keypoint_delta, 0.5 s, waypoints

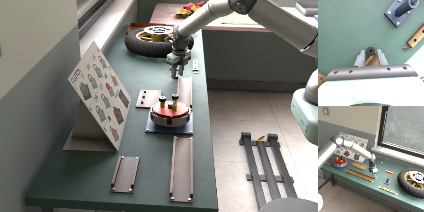R 95 677 1703, -3 97 25, 75 -14 65, 35. Base. Camera 700, 1 44 90, 100 -2 0

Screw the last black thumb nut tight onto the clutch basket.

R499502500513498511487503490 B500500500
